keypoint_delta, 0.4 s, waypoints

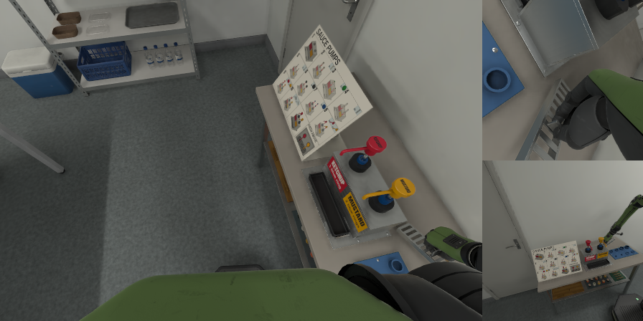R 577 722 108, 45 89 -10, -39 29 88, 0, tips 15 42 123, 23 54 125, 6 55 125, -10 43 56. Base. Camera 815, 0 87 50, 100 0 0

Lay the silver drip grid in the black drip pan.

R361499470498493467504496468t505537477i496478488m499481488r500500500 B500500500
